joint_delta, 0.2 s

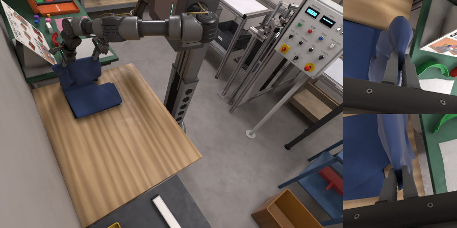R joints 13 15 -38 121 1 -104 -152, 472 -159 215, 44 -8 -89, 14 -98 16, 11. L joints 80 -20 -116 38 -47 0 -14, 646 -136 216, 33 -25 -91, 14 -94 30, 8. Torso joints 940. Base. Camera 618 882 1048, -39 -47 -79, -88 43 18

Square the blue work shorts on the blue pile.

R511497467483487501541497 L497524501535498484502498 B500500500
